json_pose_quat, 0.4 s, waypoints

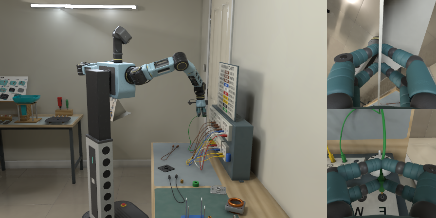R 523 -348 224, 6 -4 -100, 58 82 0, 0, tips 19 -6 109, 19 7 110, -19 10 108, -19 -9 109. L 247 519 360, -25 0 -97, 97 0 -25, 0, tips 19 4 129, 19 -8 129, -19 -9 130, -19 3 129. Base. Camera -917 -1800 713, 59 78 -21, 80 -60 1
{"right": {"position": [0.523, -0.348, 0.224], "rotation": [0.034, 0.303, 0.952, -0.012], "gripper": 0.000, "thumb": [0.019, -0.006, 0.109], "index": [0.019, 0.007, 0.110], "middle": [-0.019, 0.010, 0.108], "ring": [-0.019, -0.009, 0.109]}, "left": {"position": [0.247, 0.519, 0.360], "rotation": [0.089, -0.703, -0.700, 0.091], "gripper": 0.000, "thumb": [0.019, 0.004, 0.129], "index": [0.019, -0.008, 0.129], "middle": [-0.019, -0.009, 0.130], "ring": [-0.019, 0.003, 0.129]}, "base": [0.000, 0.000, 0.000]}

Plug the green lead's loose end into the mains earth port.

{"right": {"position": [0.534, -0.355, 0.223], "rotation": [0.036, 0.304, 0.952, -0.013], "thumb": [0.019, 0.001, 0.104], "index": [0.019, -0.004, 0.102], "middle": [-0.019, 0.002, 0.102], "ring": [-0.019, -0.001, 0.103]}, "left": {"position": [0.247, 0.519, 0.361], "rotation": [0.088, -0.703, -0.700, 0.090], "thumb": [0.019, -0.014, 0.118], "index": [0.019, 0.025, 0.102], "middle": [-0.019, 0.029, 0.099], "ring": [-0.018, -0.030, 0.102]}}
